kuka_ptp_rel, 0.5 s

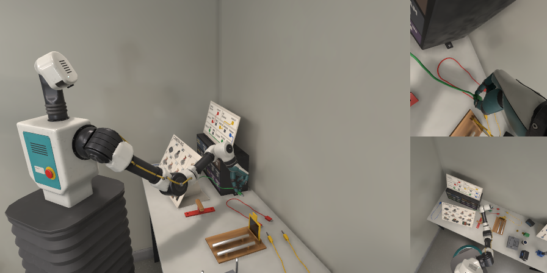R joints 37 23 65 -5 -89 10, 507 -503 129, -42 -15 -90, 81 -51 -29, 2, tips 9 35 124, 16 58 126, 7 45 62, -10 43 56, -22 42 51. Torso joints 457. Base. Camera -597 -865 824, 85 41 -33, 43 -90 -2

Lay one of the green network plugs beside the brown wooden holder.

PTP_REL {A1 -14.06, A2 -1.66, A3 6.23, A4 -11.12, A5 8.41, A6 9.45}
GRIP(0.0)
SET_thumb({thumb_x -1.8, thumb_y -9.5, thumb_z 3.9})
SET_index({index_x -1.9, index_y 8.1, index_z 4.0})
